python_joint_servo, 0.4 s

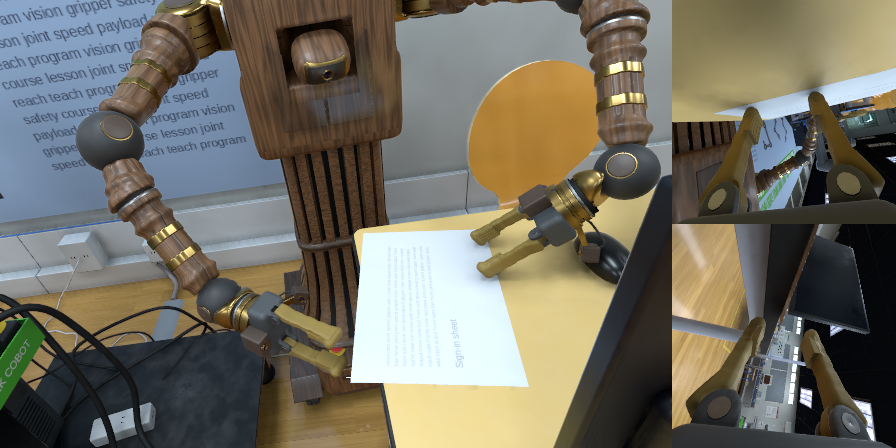R joints 77 24 47 67 90 -51 94, 617 -75 744, 64 77 0, 0 0 100, 46. L joints 100 31 32 68 5 -62 55, 505 188 760, -21 -74 -64, 96 -27 0, 59. Torso joints 297. Camera 964 -57 1207, -80 4 -60, 14 98 -13
right.servo_j([1.337, 0.425, 0.816, 1.177, 1.578, -0.883, 1.638])
right.gripper.move(0.046)
left.servo_j([1.743, 0.546, 0.565, 1.184, 0.095, -1.090, 0.965])
left.gripper.move(0.059)
torso.move(0.297)

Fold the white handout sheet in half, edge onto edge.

right.servo_j([1.313, 0.317, 0.824, 1.018, 1.562, -0.859, 1.732])
left.servo_j([1.742, 0.545, 0.564, 1.184, 0.094, -1.088, 0.965])
